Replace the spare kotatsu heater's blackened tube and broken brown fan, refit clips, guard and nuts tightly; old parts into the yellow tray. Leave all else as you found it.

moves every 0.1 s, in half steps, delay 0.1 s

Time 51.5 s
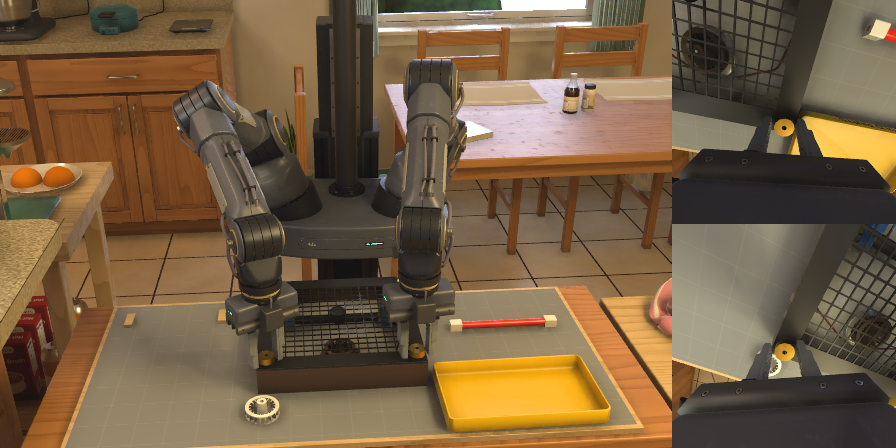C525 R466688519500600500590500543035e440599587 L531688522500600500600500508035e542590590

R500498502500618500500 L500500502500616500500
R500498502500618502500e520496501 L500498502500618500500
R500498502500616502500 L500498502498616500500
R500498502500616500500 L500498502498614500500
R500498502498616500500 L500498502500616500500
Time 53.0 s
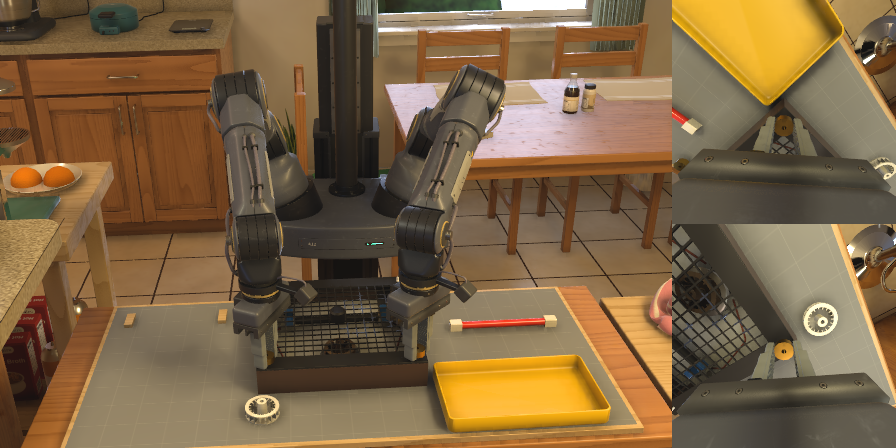C525 R467688519500600500459500409025e455593588 L531688522500600500429499429025e560594587

hold
R500498502500452500500 L498498502500452500500
R500498502500406500500 L498498502500406500500
R500498502500386500500e468510494 L498498502500386500500
R500498502500382500500 L498498502502382500500
R500498502500382500500 L498498502502382500500
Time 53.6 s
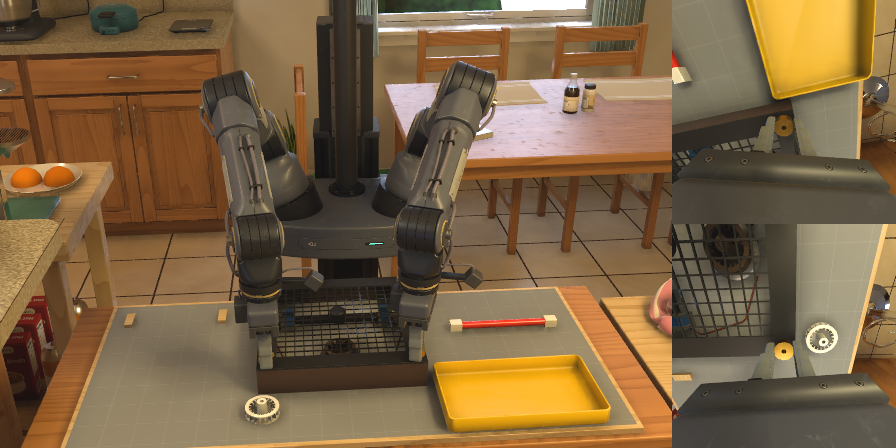C525 R467688519500600500521500402025e451594588 L531688522500600499485499401025e557592588

R500498502500384500500 L498498502500382500500
R500498504500384498500 L498498502500384500500e462498504
R500498504500384498500 L498498502500384500500
R498498504500384500500 L498498502500382500500
R498498504500382500500 L500498502500382500500
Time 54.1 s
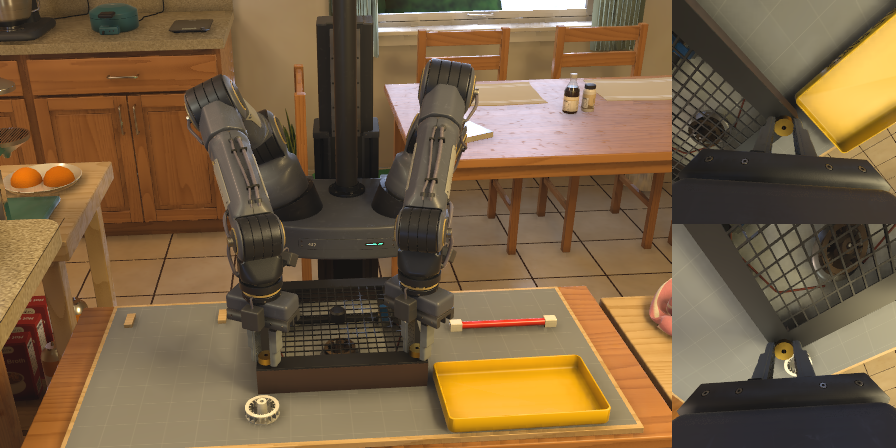C525 R467688519500600500595500470025e444596587 L531688522500600500579500438025e548591589

R498498504502380500500 L500500502500382502500
R498498504502382500500 L500500502500382502500
R498498504502384500500 L500500502500382500500
R498498504502384500500 L500500502500384500500
R498498504502382500500e476522494 L500500502500382500500
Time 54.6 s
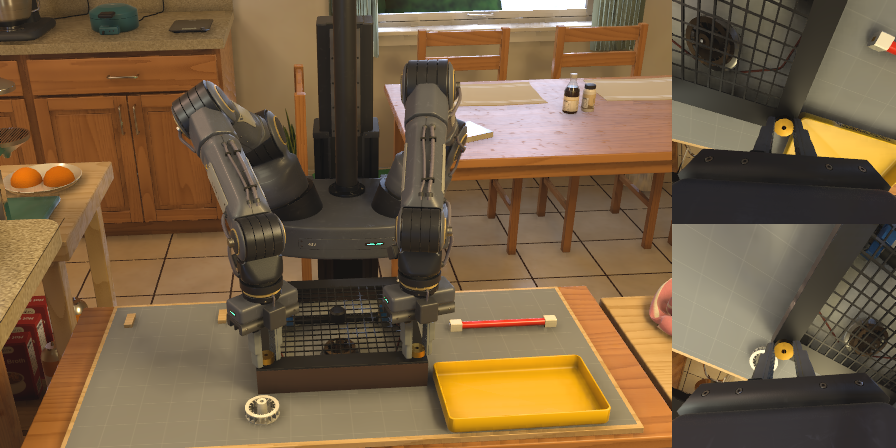C525 R467688519500600500572500569025e439599587 L531688522500600500592500539025e540590591

R498498504502384500500 L500500502500384500500
R498498502502382500500 L500500502500382500500
R496498502502384500500 L500500502500384500500e462514504
R496498502500384500500 L500500504500384500500
R496498502500384500500 L500500504500384500500
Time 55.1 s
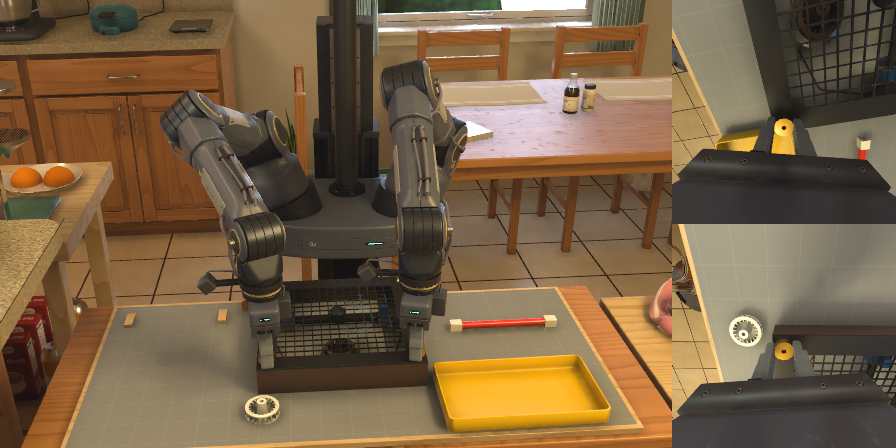C525 R467688519500600500476500597025e433603586 L531688522500600500511500599025e531592592

R498498502500382500500 L500500504500382500500
R498498502500384500500 L500500504500384500500
R498498502500384500500 L500500504500384500500
R498498502500382500500e486524495 L500500504500382500500
R498498502500382500500 L500500504500382500500
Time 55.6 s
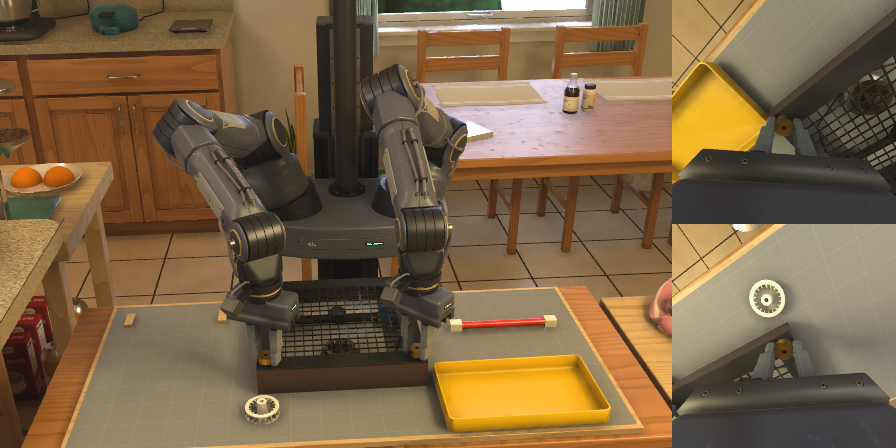C525 R467688519500600500403500526025e430607585 L531688522500600500419500558025e523595593

R498498500500392500510 L500500504500392500510
R498498500500430500500 L500500504500430500500
hold
R500498502500496500500 L500498502500496500500
R502500504500508500500 L500498500500508500500
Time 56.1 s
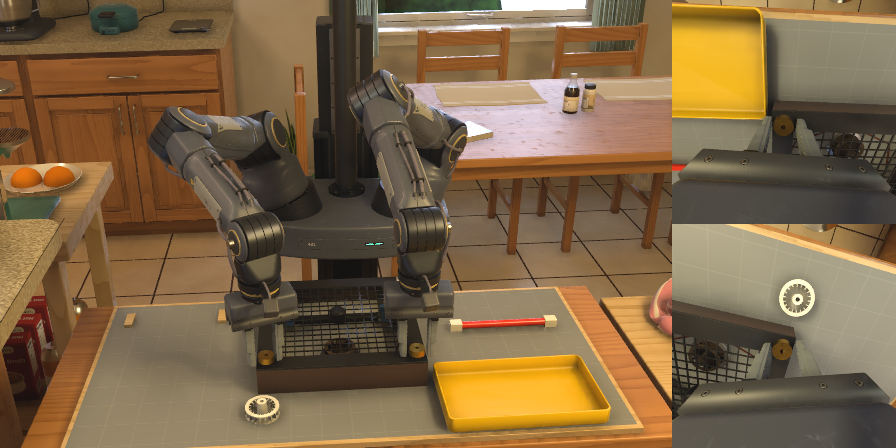C525 R466688519500600500407500464035e427610585 L531688523500600500400500500035e518598594

R502500504500548500500 L502498502500548500500
R502498502500590500500 L502498502500590500500e518492495
R502496502500612500500 L502498502500612500500
R502498502500616500500e512492499 L500498500498616500500
R502498502500616500500 L502498502498616500500
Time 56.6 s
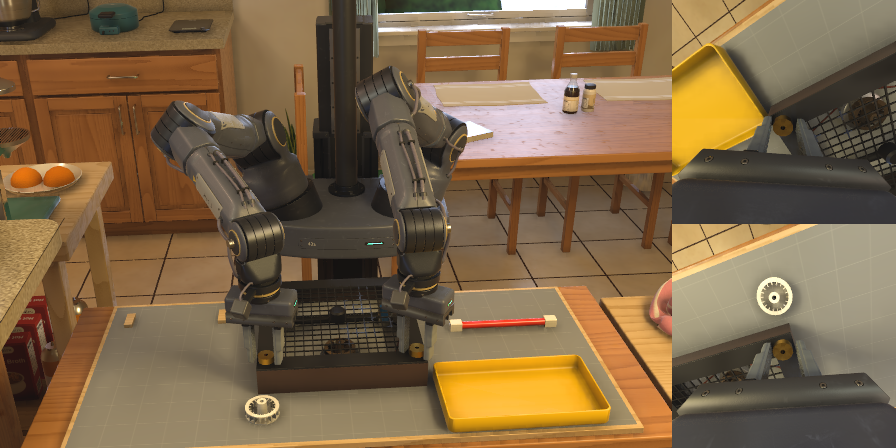C525 R466688519500600500404500527035e429608585 L531688522500600500419500559035e521596593

R500498502500618500500 L500498502500618500500
R500498502500618502500 L502498502500618500500
R500500502500616502500 L500498502500616500500
R500498502500618500500e514492499 L502498502500616500500
R500496502500618500500 L500498502500618500500
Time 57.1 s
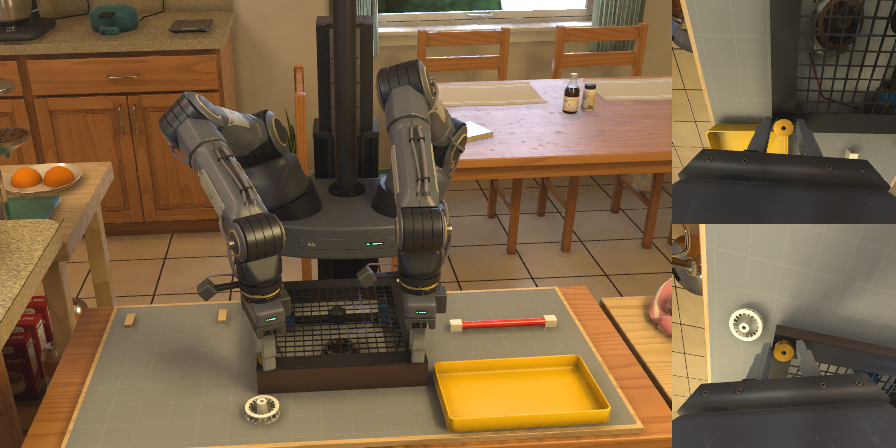C525 R466688519500600500476500597035e433604586 L531688523500600500512500599035e530592592

R500498502500618500500 L502498502500618500500
R502498502500618502500 L500500502500618500500
R502498504500616500500 L500498502500616500500
R502498502498616500500 L500498502500616500500e526502492
R498498502500616500500 L500498502500616500500
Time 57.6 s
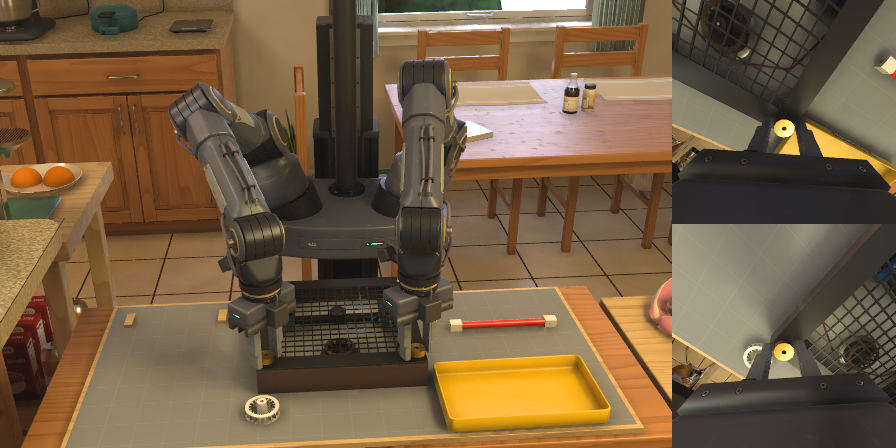C525 R467688519500600500566500576035e437600586 L531688523500600500588500547035e539590591

R500498502500618500500 L500498502500618500500
R500498502500618500500e518496499 L502498502500616500500
R502498502500618500500 L500498502500618500500
R500500502500616500500 L500498502500616500500
R500498502500618500500 L500498502500618500500
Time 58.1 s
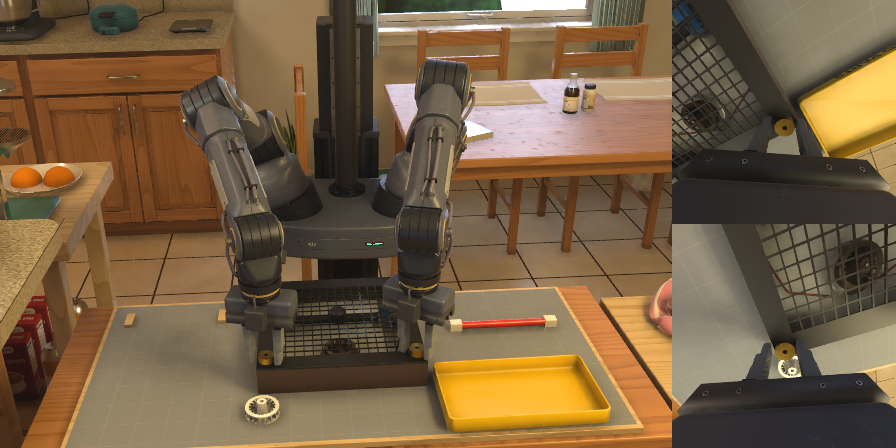C525 R466688519500600500595500470035e442597587 L531688522500600500578500438035e546590590

R500498502500616500500 L500500502500616500500
R500498502500618500500 L500500502500618500500
R500498502500618502500 L500498502500618500500
R500498502500616502500 L500498502498616500500
R500498502500618500500 L500498502498618500500
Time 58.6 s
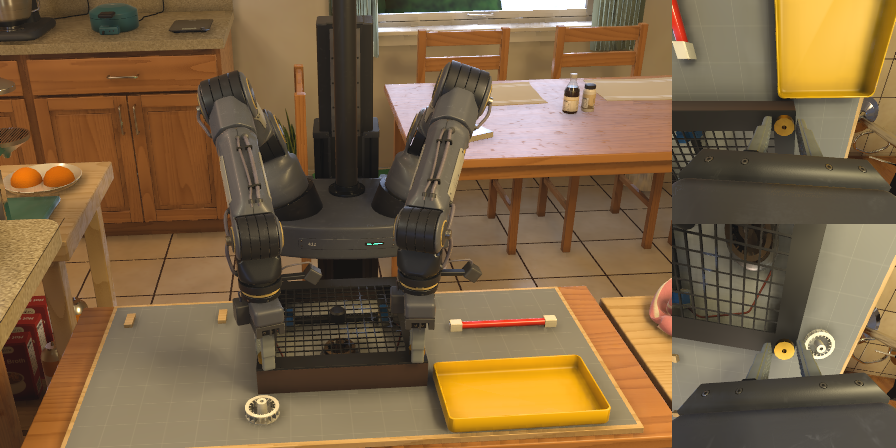C525 R466688519500600500521500402035e450594588 L531688522500600500485500401035e555592588

R500500502500608500465e518500501 L500498502500608500465
R500500502500568500500 L500498502500570500500
R500498502498528500500
L500500502500504500500
R498498502500500500500
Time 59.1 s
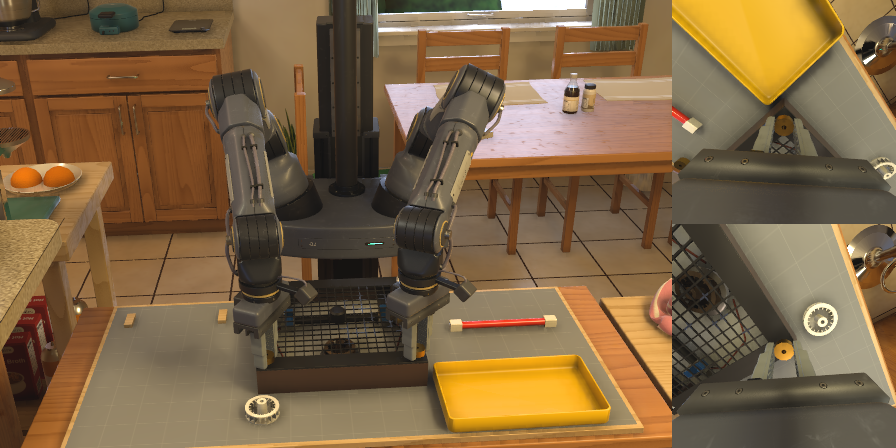C525 R467688519500600500459500409025e454593588 L531688522500600500429500429026e560594587

hold
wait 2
R500498502500452500500 L500498502500452500500
R500498502500406500500 L500498502500406500500
R500498502500386500500 L500498502500386500500
R500498502500384500500 L500498502500384500500
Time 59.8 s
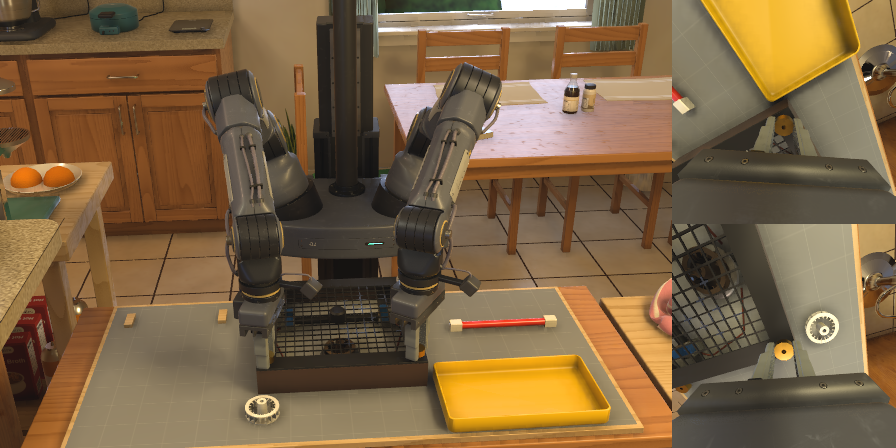C525 R467688519500600500491500400025e452594588 L531688522500600500456500410025e558593587

R500498502500384500500 L500498502500384500500e464494504
R498498502500384500500 L500498502500384500500
R498498504500382500500 L500498504500382500500
R498498504500384500500 L500498504500384500500
R498498504500382500500 L500498504500384500500
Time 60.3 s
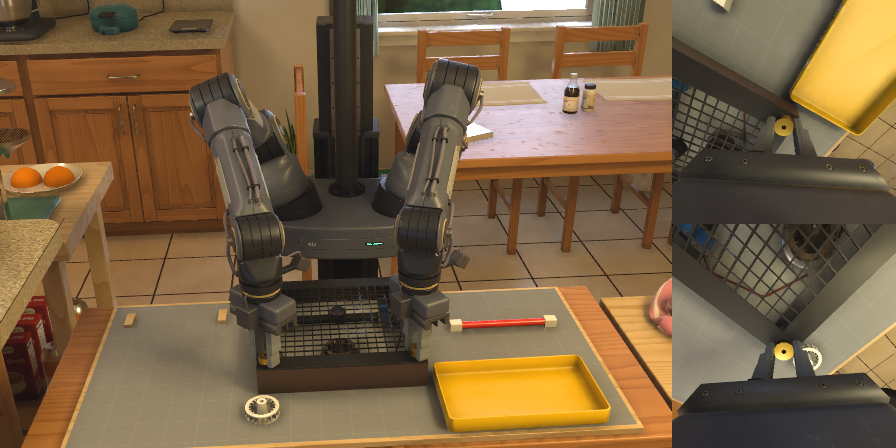C525 R467688519500600500582500443025e445596587 L531688522500600500556500417025e550591589

R498498504500384500500e472518494 L500500504500384500500
R498498504500386500500 L500500504500384500500
R498498504502384500500 L500500504500384500500
R498498504502382500500 L500500504500384500500
R498498504500384500500 L500500504500386500500
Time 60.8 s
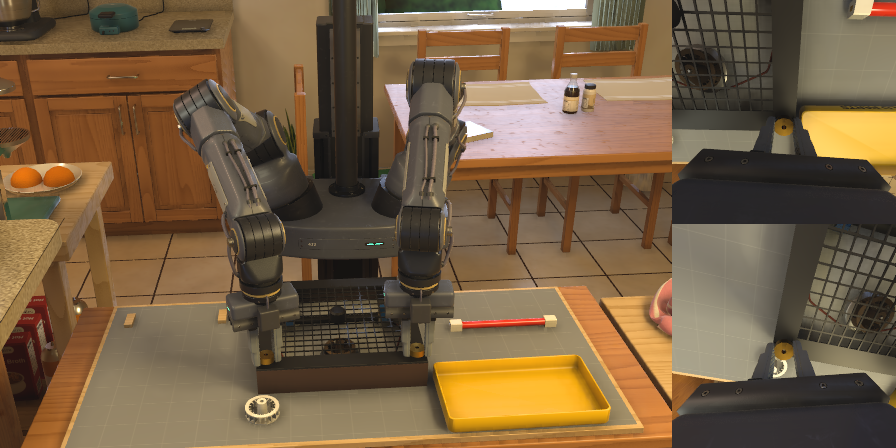C525 R467688519500600500590500544025e439599587 L531688522500600500600500509025e541590591

R498498504500382500500 L498500504500382500500
R498498502502384500500 L498500504500384502500
R498498502500382500500 L498500504500384502500
R498498502500384500500e480522495 L498500504500384500500e462514502
R498498502500384500500 L498500504500382500500
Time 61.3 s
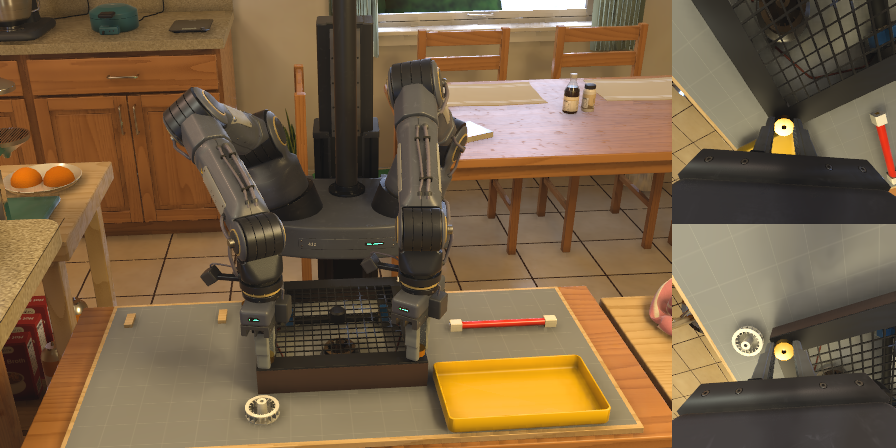C525 R467688519500600500506500600025e434602586 L531688522500600500542500591025e533591592

R498498502500382500500 L498500504500382500500
R498498502500384500500 L498500504500386500500
R498498502500382500500 L498500502500384500500
R498498502500382500500 L498500502500382500500
R498498502500384500500 L498500502500384500500
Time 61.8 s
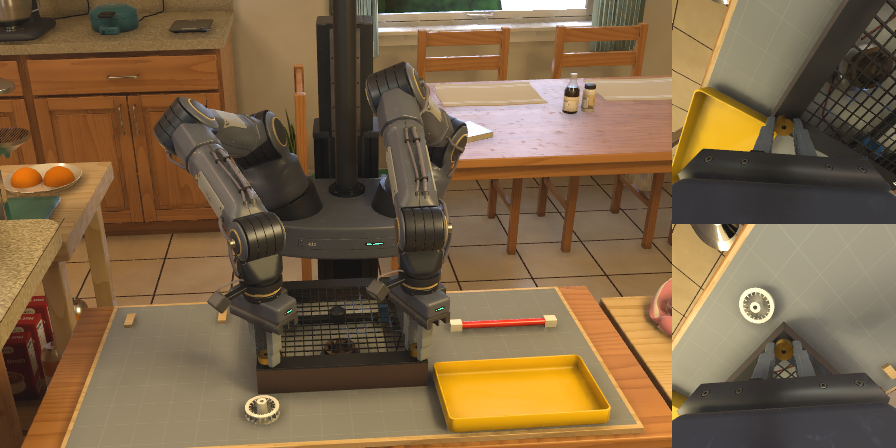C525 R467688519500600500422500563025e430606585 L531688522500600500450500587025e525594593

R498498502500384500500e486524495 L500500502500382500500
R498496502500392500510 L500500502500392500510
R498496502500430500500 L500500502500430500500e480518499
R498498502500470500500 L500500502500472500500
hold
